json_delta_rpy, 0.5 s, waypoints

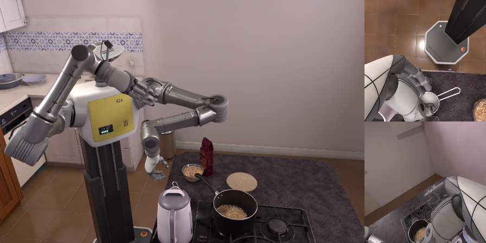R 484 -5 687, -3 78 -62, 100 -2 -7, 104, tips 9 -10 133, 25 112 135, 7 113 135, -11 113 131. L 369 118 219, 1 73 -68, 16 67 72, 24, tips 15 -30 134, 25 -70 135, 6 -71 135, -11 -72 131. Camera 1378 -501 1084, -72 52 -46, 60 80 -2

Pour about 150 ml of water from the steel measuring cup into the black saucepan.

{"right": {"position": {"x": -0.5, "y": 1.0, "z": 0.1}, "rotation": {"roll": 0.0, "pitch": -0.1, "yaw": 0.0}}, "left": {"position": {"x": -35.3, "y": 38.7, "z": -95.5}, "rotation": {"roll": 9.8, "pitch": -2.6, "yaw": -4.1}, "thumb": {"thumb_x": -0.1, "thumb_y": -0.6, "thumb_z": 0.3}, "index": {"index_x": 0.0, "index_y": -0.5, "index_z": 0.5}}}
